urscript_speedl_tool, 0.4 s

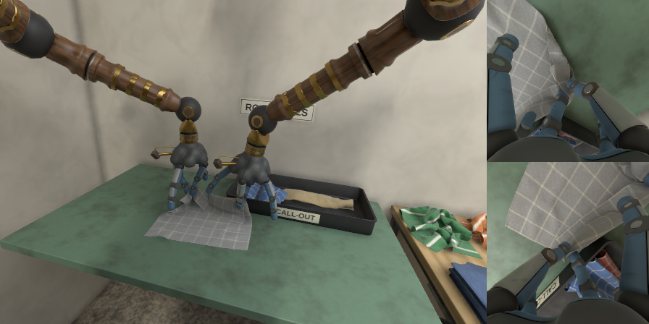R 15 410 689, -17 98 6, 32 0 95, 0, tips 0 -7 182, 115 0 177, 0 13 183, -116 0 177. L -166 417 770, 0 100 0, -95 0 33, 0, tips 0 11 182, 115 0 177, 1 -8 183, -115 0 177. Base. Camera 485, 2 36 93, 100 -6 0

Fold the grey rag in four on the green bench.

speedl(in_tool([0.000, 0.000, 0.000, 0.00, 0.00, 0.00]), a=5) # right
rq_move(207) # right
set_thumb([0.000, -0.095, 0.016]) # right
set_index([0.063, 0.000, -0.041]) # right
set_middle([0.000, 0.101, 0.020]) # right
set_ring([-0.060, 0.000, -0.037]) # right
speedl(in_tool([0.000, 0.000, 0.000, 0.00, 0.00, 0.00]), a=5) # left
rq_move(208) # left
set_thumb([0.000, 0.091, 0.014]) # left
set_index([0.065, 0.000, -0.040]) # left
set_middle([0.000, -0.115, 0.023]) # left
set_ring([-0.061, 0.000, -0.038]) # left
set_base([0.000, 0.000, 0.000])
